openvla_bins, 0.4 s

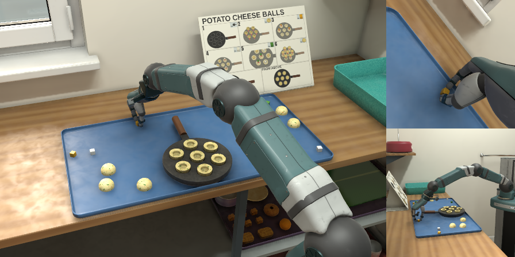R -177 -26 1358, -1 82 57, -55 -48 68, 7, tips 15 32 125, 16 64 125, 6 43 75. Base. Camera 775, 1 -82 -57

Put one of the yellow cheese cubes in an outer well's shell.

128 128 128 128 128 128 0 128 129 127 128 128 127 128 128 128 128 128 128
